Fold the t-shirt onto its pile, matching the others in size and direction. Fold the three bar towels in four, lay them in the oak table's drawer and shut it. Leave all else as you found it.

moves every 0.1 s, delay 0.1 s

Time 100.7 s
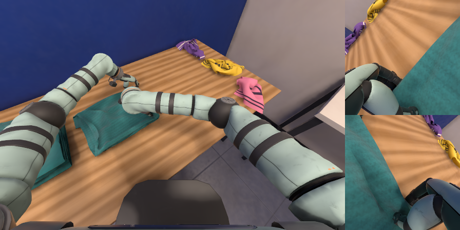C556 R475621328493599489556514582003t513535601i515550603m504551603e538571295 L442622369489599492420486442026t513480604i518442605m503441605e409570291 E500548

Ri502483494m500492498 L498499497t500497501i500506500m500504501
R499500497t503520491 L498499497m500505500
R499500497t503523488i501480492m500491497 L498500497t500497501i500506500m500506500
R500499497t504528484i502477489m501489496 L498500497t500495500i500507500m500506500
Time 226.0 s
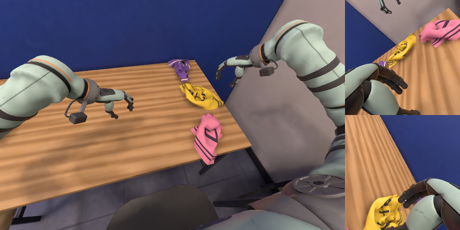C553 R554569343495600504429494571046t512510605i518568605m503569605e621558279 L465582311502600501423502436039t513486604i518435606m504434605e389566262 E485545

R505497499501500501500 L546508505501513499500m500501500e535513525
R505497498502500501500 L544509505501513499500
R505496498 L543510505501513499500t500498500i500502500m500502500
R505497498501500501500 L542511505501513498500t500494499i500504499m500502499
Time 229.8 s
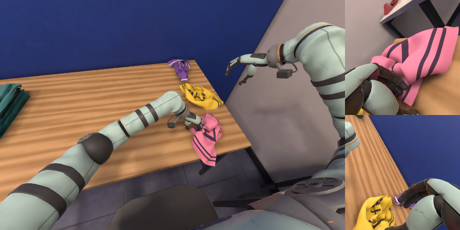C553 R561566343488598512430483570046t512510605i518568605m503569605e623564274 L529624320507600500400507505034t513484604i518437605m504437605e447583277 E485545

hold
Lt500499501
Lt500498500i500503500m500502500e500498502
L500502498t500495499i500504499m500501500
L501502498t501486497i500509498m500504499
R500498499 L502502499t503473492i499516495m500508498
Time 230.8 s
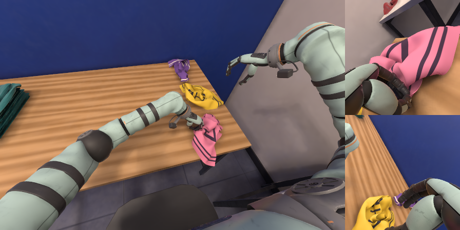C553 R561566343488598512430483570046t512510605i518568605m503569605e623563273 L530625320507600499400507505000t514461599i516451602m504449602e447581278 E485545

L502498499t504479488i501520491m500507498e503495503
L503499499t504478487i502522490m500506499e503492504
L503499499t504476485i500523489m500505499e504494502
L502499498t503476484i499524488m500505499e504497501
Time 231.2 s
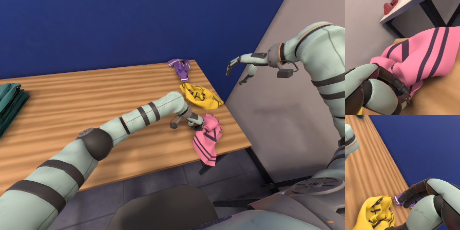C553 R561566343488598512430483570046t512510605i518568605m503569605e623563273 L532624320507600500400507505000t515460600i517452604m504458600e448578279 E485545

Lt503475483i499525487
Lt504479486m500504499
hold
Lt500509507i500498503m500497505
Lt501509506i500499502m500498504
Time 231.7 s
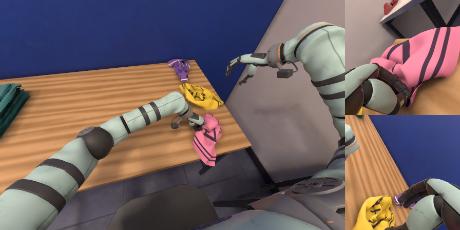C553 R561566343488598512430483570046t512510605i518568605m503569605e623563273 L532625320507600499400507505000t512454598i518457603m503459601e448578279 E485545

Lt501507506i500500502m501499504
Lt500503503i500505500m500502502
Lt500501502m500503501
Li499507498
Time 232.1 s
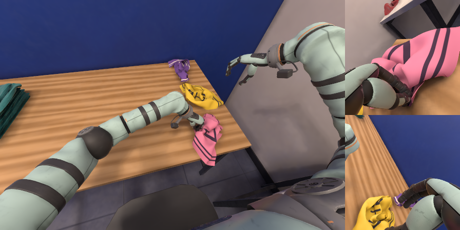C553 R562566343488598512430483570046t512510605i518568605m503569605e623564273 L532624320507600499400507505000t512459604i519455606m503461605e449578280 E485545

Lt501492497i498508497m500502499
L499498499t504476489i497518492m501507496
Lt507464476i496527484m502511492
Lt508463473i496530482m502513491
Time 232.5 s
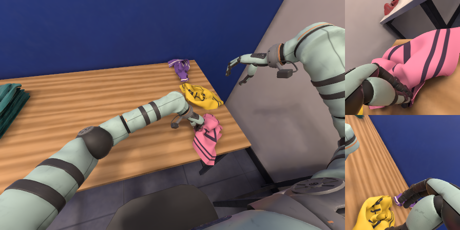C553 R561566343488598512430483570046t512510605i518568605m503569605e623564273 L532624320507600499400507505000t512456603i519456606m504461605e448578280 E485545

Li496528483
Lt508469476
Lt508476481i497523485m501506496
Lt508477482i497522486
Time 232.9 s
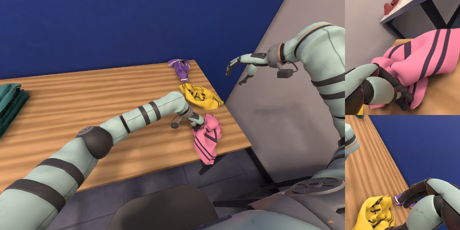C553 R561566343488598512430483570046t512510605i518568605m503569605e623563273 L532624320507600499400507505000t511445598i518462604m504468601e448578279 E485545

hold
hold
hold
Lm501506497
hold
hold
Lm501506496
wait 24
L499500498t508479484i497520487m501505496
L498501498t506483489i498517491m500503498
L495500499t506486492i498514493m500502499
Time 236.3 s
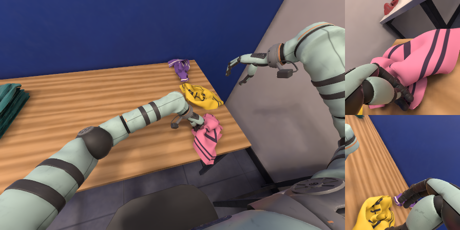C553 R561566343488598512430483570046t512510605i518568605m503569605e623563273 L532624320507600499400507505000t511446599i518462603m504468601e448578279 E485545

L492499499t505488493i498513493m500501499
L491500500t505489494i498514493m500501500
L489500500t504490494i498514493m500500501
L487500500t504491495i498513494
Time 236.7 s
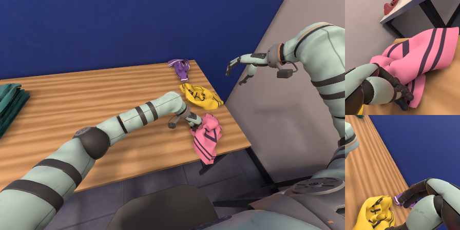C553 R561566343488598512430483570046t512510605i518568605m503569605e623564273 L528624320507600500400507505000t511447599i518460605m504468602e445579279 E485545

L487500500t504492495i498512494
L487500500t504492496
L487500500i498512494
L490500500t503493497i498511495
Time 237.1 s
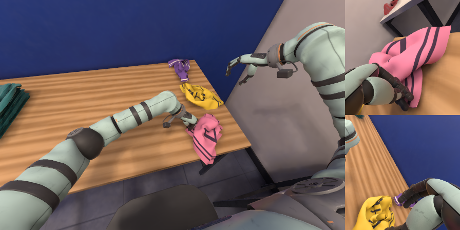C553 R561566343488598512430483570046t512510605i518568605m503569605e623564273 L523624321507600500400507505000t512447600i518461604m504468602e440579279 E485545

L492499500m500499500
L494496500t502500500i498506497m500496501
L496494499500501500500t501508503i499503499m499494502
L498491498500502500500t502515503i499495500m499489502
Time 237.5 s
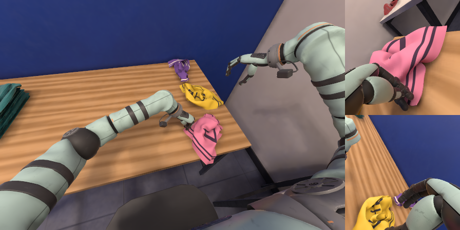C553 R561566343488598512430483570046t512510605i518568605m503569605e623564273 L521623321507600500400507506000t512448600i519459605m504467602e438579279 E485545

L498490498500504501500t501516505i500497501m499491504
L499490498501505502500t501521505i500494500m499486504
L499491499501504503500t500518507i501496500m499489504
L499493499500504503500t500523507i502490500m498484504
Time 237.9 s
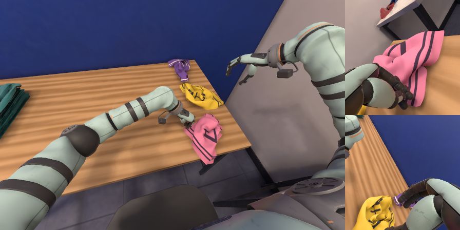C553 R561566343488598512430483570046t512510605i518568605m503569605e623564273 L521620321504600500401504512000t512450599i518460603m504465600e439576280 E485545

L498494498500505502500t500518507i501493501m498487505
L498494498500504502500t499523506i502488502m499483505
L498496498501502502500t498520506i502492503m499488505
L499497498t498526505i502487503m499484505
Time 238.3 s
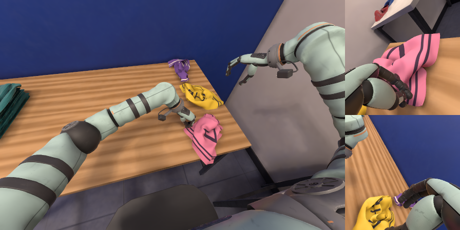C553 R561566343488598512430483570046t512510605i518568605m503569605e623563273 L520618321501600500402501517000t513451598i519458602m504461599e440574281 E485545

Lt497531506i503482504m499478506
L499498499t497533506i502476504m498476506
Lt496537506i502475504
Lt499522502i500486501m500485502
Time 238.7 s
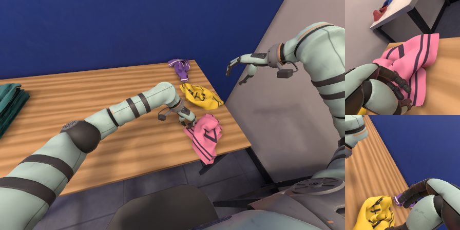C553 R561566343488598512430483570046t512510605i518568605m503569605e623563273 L520618321501600500402501517027t510479604i521438606m502440604e440574281 E485545

Li499495500
Lt501503500i498499500m501496500
Lt501501500m501499500
Lt501500500
Lt501502501i499498500m500497501
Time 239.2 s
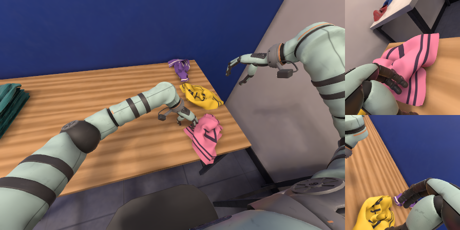C553 R561566343488598512430483570046t512510605i518568605m503569605e623563273 L520618321501600500402501517043t511489604i519433606m503433605e440574281 E485545

Lt501503501i499497500
Lm500497500
Lt502501500
Li499500500
Lt501500500
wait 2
L499502498500501500500
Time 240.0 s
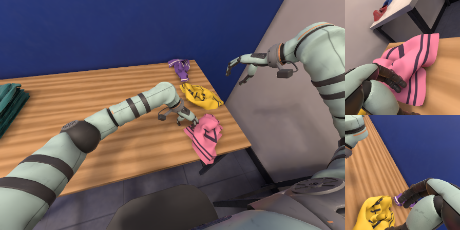C553 R561566343488598512430483570046t512510605i518568605m503569605e623563273 L520618321501600500402501517048t513491605i518431606m503430605e440574281 E485545

L499506497
L500508496500501499500
L500509497
L499508497
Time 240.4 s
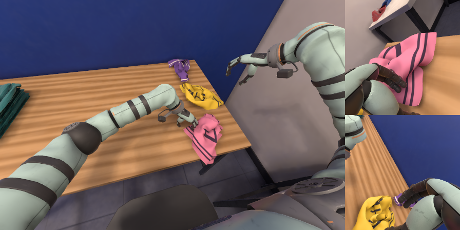C553 R561566343488598512430483570046t512510605i518568605m503569605e623563273 L520621320501600500402501519048t513491605i518431606m503430605e441576280 E485545

L499506497500501499500
L500503498
hold
hold
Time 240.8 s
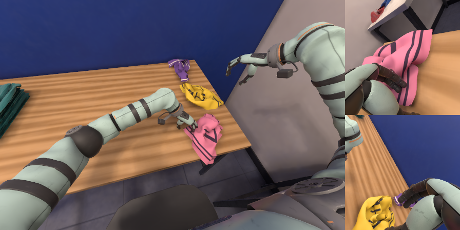C553 R561566343488598512430483570046t512510605i518568605m503569605e623563273 L520624320502600500402502520048t513491605i518431606m503430605e441578280 E485545

hold
Lt500497500i500502500m500502501
L500499498t500495500m500501500
L501499498t501490499i500506499m500503500
L501499498t501483498i500510499m500506499
L501499498i500510498m500506499
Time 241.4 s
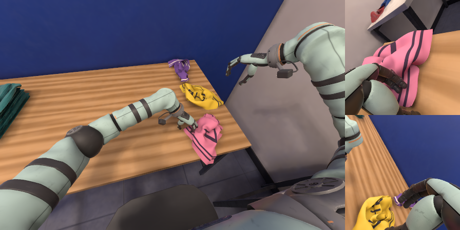C553 R561566343488598512430483570046t512510605i518568605m503569605e623564273 L521624319502600500402502520036t513483604i518436605m503433605e442578280 E485545

L502499499t501485497i500510498m500508499
L502499499t501487497i500510498m500509499
L501498498i500508499
L501498498t500493498i500506499m500506499
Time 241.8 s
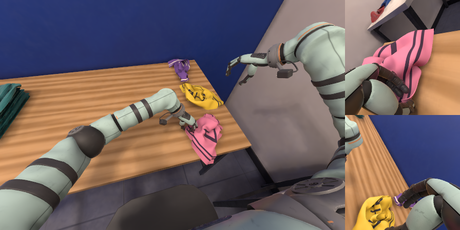C553 R561566343488598512430483570046t512510605i518568605m503569605e623563273 L522624319502600500402502520009t514467601i518448603m503443604e442578280 E485545

L501498498t500498500i500503500m500504500
L501498498i500502500m500504500
L502498498t499501501
Lt499499500i500502500m500503500
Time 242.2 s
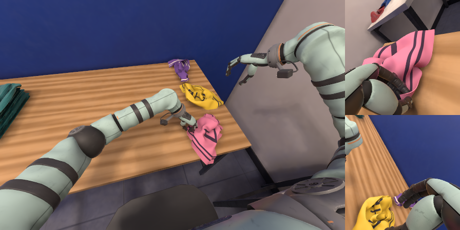C553 R561566343488598512430483570046t512510605i518568605m503569605e623563273 L523624319502600500402502520003t514465601i517451603m503448604e443578280 E485545

L501498498t500497500i500503500m500503500
L502498498t500495499i500504500
Lt501492497i500506498m500504499
L501499499t501491497i499507498m500504499
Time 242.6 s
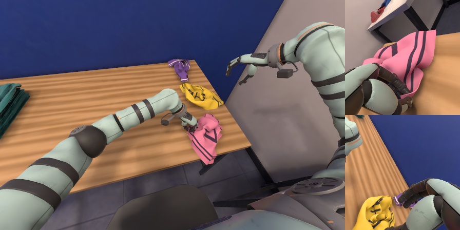C553 R561566343488598512430483570046t512510605i518568605m503569605e623563273 L523624319502600500402502520000t514464601i518453604m503450604e444578280 E485545

L502499498t501491496
L503498498t501491497i499507498
Lt501491496i500508497m500503499
Lt502490496
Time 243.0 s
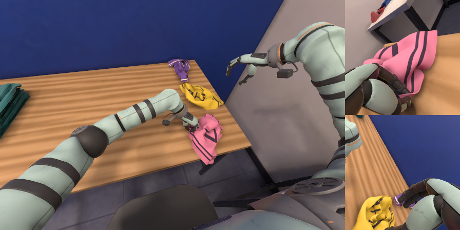C553 R561566343488598512430483570046t512510605i518568605m503569605e623563273 L525624319502600500402502520000t513463601i517453604m503453603e445577280 E485545

hold
Li500509497
hold
Lm501503500
Lt501489496
hold
Li498509496m500503499
Lt501488495i498510496
L499498498m500504499
L498494499500498499500
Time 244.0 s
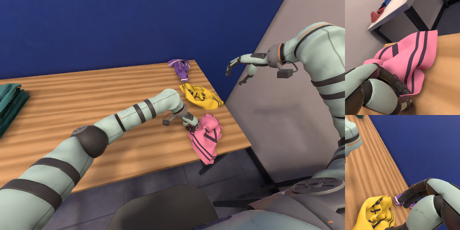C553 R561566343488598512430483570046t512510605i518568605m503569605e623563273 L525624319502600500402502520000t513462602i517453605m504455604e445577280 E485545

L496489500500497497500i500511496
L494485500499497496500
L492484501499496496500
L493483501499496495500m500504498
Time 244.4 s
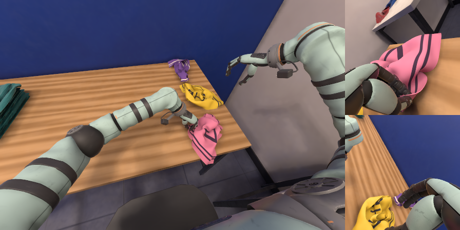C553 R561566343488598512430483570046t512510605i518568605m503569605e623563273 L523619319506600499401506515000t513463602i518454605m504455604e440577280 E485545

L493483500499496495500t501487494i499511495
L494485500500497496500
L495488500500498497500
L497492500499499498500
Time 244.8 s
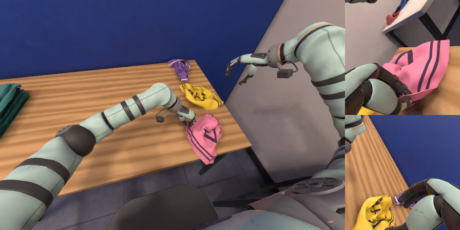C553 R562566343488598512430483570046t512510605i518568605m503569605e623564273 L521613320513599499401513510000t513463602i517454605m503456604e435577280 E485545

L499496499
hold
hold
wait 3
L495497505501498499500
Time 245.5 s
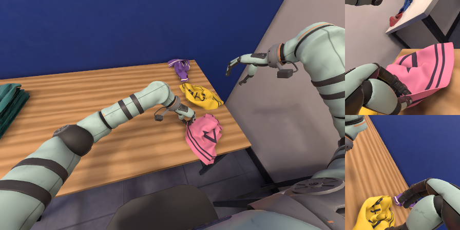C553 R561566343488598512430483570046t512510605i518568605m503569605e623564273 L520612320514599498401514509000t513463602i517454605m503456604e435577280 E485545

L490496511501496499500
L487495514500495499500
L485494516500495498500
L483493517500494498500
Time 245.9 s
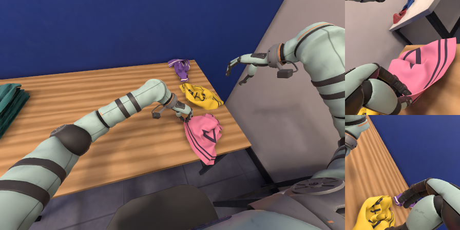C553 R561566343488598512430483570046t512510605i518568605m503569605e623564273 L516611325516599500401516504000t513463602i517454605m503456604e432576280 E485545

L482494517500494499500
L480494517501494499500
L478494517501493498500
L477494515500493498500
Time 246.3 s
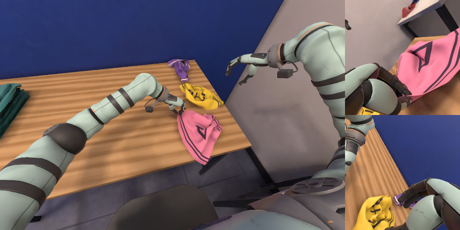C553 R562566343488598512430483570046t512510605i518568605m503569605e623564273 L508609334518598502402518494000t513463602i517454605m503456604e428575280 E485545

L475495513500493498500
L473496511501492498500
L471496508501492498500
L470496506500492498500e479499494
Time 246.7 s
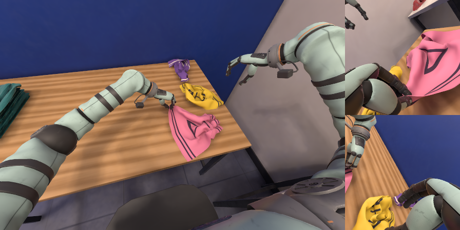C553 R562566343488598512430483570046t512510605i518568605m503569605e623564273 L497607340521598504404521483000t513463602i517454605m503456604e421576277 E485545

L468496505500492499500
L466497504501492499500
L465498504501492498500
L464497503500492498500
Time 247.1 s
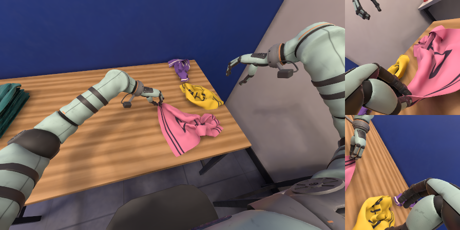C553 R562566343488598512430483570046t512510605i518568605m503569605e623564273 L483606343522597508407524471000t513463602i517454605m503456604e410576273 E485545

L464498502500492499500
L465498501500493499500
L466499500500493499500
L467499498501492499500
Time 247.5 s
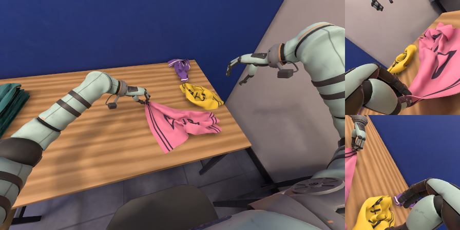C553 R562566343488598512430483570046t512510605i518568605m503569605e623564273 L467606344523597510412526461000t513463602i517454605m503456604e402576267 E485545

L468499497500493499500
L469500496500494500500
L470500494500493500500
L471501493500493500500
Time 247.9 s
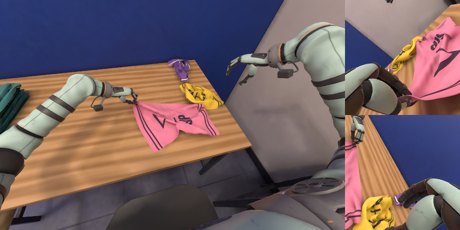C553 R562566343488598512430483570046t512510605i518568605m503569605e623564273 L453606343523596513417526452000t513463602i517454605m503456604e394577260 E485545

L472501492500494500500
L474501492500495500500
L475501491500495500500
L477501491500495500500
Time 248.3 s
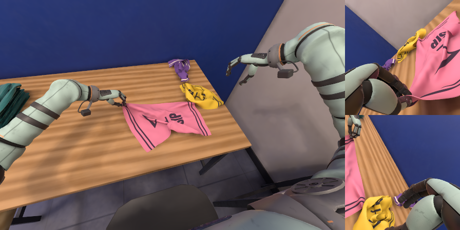C553 R562566343488598512430483570046t512510605i518568605m503569605e624564273 L442607340522596516421527444000t513463602i517454605m503456604e387577253 E485545

L479501492500495500500
L482501492500496500500
L485500493500497500500
L491500495
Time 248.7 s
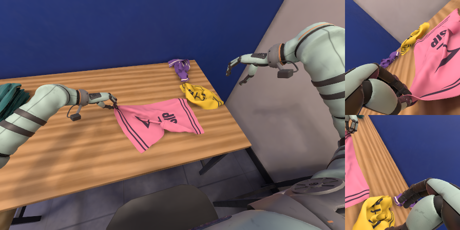C553 R562566343488598512430483570046t512510605i518568605m503569605e624564273 L433608337520596517425527439000t513463602i517454605m503456604e383577247 E485545

hold
hold
hold
hold
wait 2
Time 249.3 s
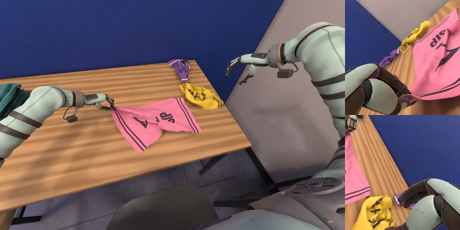C553 R562566343488598512430483570046t512510605i518568605m503569605e624564273 L432609336520596517426527438000t513463602i517454605m503456604e383577247 E485545

hold
L493502499501501499500
L485506498502502497500
L480510498503503496500
L478512498504504495500
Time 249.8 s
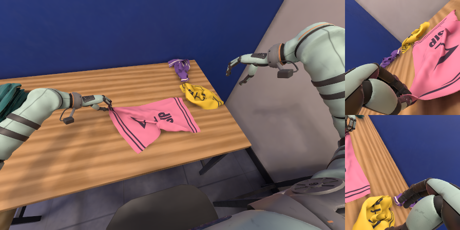C553 R562566343488598512430483570046t512510605i518568605m503569605e623564273 L426611336524595519425531441000t513463602i517454605m503456604e383580245 E485545

L476513498504505495500
L476513498504505495500
L478514497504505494500
L480513497504505494500
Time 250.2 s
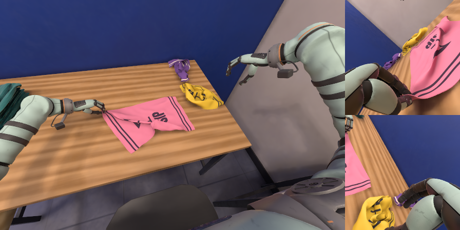C553 R562566343488598512430483570046t512510605i518568605m503569605e624564273 L416618336534591522424541450000t513463602i517455605m503456604e386585244 E485545

L483511497503505495500
L487508496503504497500
L493504497502502498500
hold
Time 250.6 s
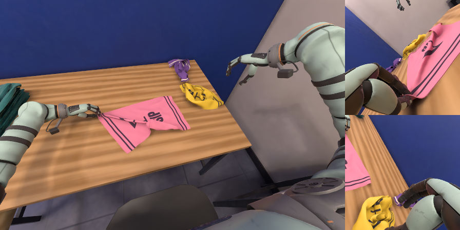C553 R562566343488598512430483570046t512510605i518568605m503569605e624564273 L411622335541588524424548456000t513463602i517455605m503456604e389587246 E485545

hold
hold
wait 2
L501498500t502489495i500509496m500502498
L502497500t501496499i500504499m500499500
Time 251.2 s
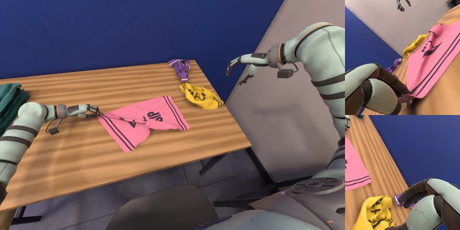C553 R562566343488599512430483570046t512510605i518568605m503569605e624564273 L411622335541588524424548456000t513463602i517455605m503456604e389586246 E485545

L502497500t500508501i501495500m500492501
L502497500t500508502i500496501m500494502
L502497500t500515502i500489500m500489501
L502497500t500507502i500495501m500497501
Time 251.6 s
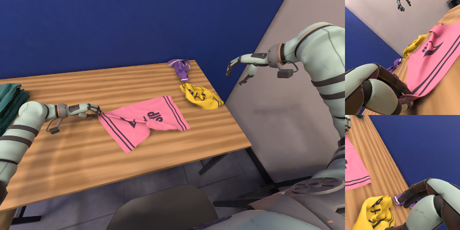C553 R562566343488598512430483570046t512510605i518568605m503569605e624564273 L412621336541588524424548456006t513469604i518451605m503450605e389586247 E485545

L503497501t500509500i500492500m500493500
L501497500m500495500
L493497495
L485496490
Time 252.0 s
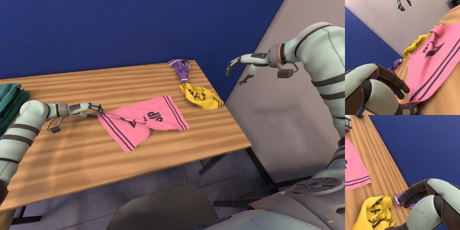C553 R562566343488598512430483570046t512510605i518568605m503569605e624564273 L412621336541588524424548456023t513478604i518443605m503443605e388586246 E485545

L480491487
L480486487t500502500i500498500m500499500
L487481491498497502500m500499500e487487491
L494477495497494503500t500503500i500497500m500497500
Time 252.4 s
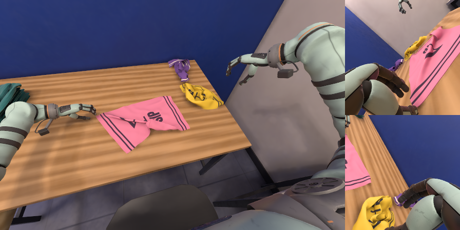C553 R562566343488598512430483570046t512510605i518568605m503569605e624564273 L404617331541588524424547455026t513480604i518441605m503441605e384583242 E485545

L498477497496491504500
L501479499495490505500t500503500i500498500m500497500
L502481499496489505500t500503501i500498500m500498500
L501484499496489505500t500503501i500497500m500498500
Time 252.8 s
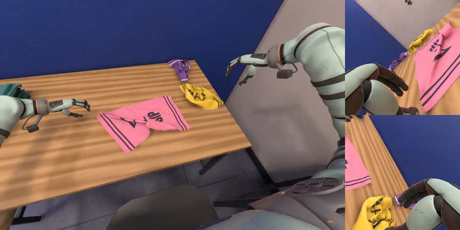C553 R562566343488598512430483570046t512510605i518568605m503569605e624564273 L403608331531592523428538442032t513483604i518438605m503438605e378577236 E485545

L501487499496490505500t500503500m500498500
L501489499496491505500t500502500i500498500m500498500
L501491499497493504500t500502500i500498500m500498500
L501494499498494503500
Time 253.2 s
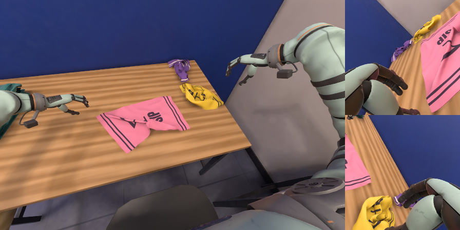C553 R562566343488599512430483570046t512510605i518568605m503569605e624564273 L403603331520596521435529429037t512486605i518436605m503436605e374571234 E485545

L500496499
hold
L500499499500500500500
L500499499
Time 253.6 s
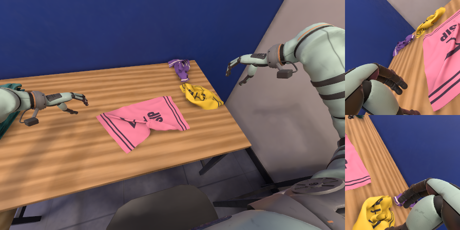C553 R562566343488599512430483570046t512510605i518568605m503569605e624564273 L403602331517596520438526426040t512487605i518434605m503435605e374570234 E485545

R499500498 L501498498499499500500
R492506495 L509498494498496501500
R485512491499499499500 L518499488498492501500
R480517489498499498500 L525499483498489501500
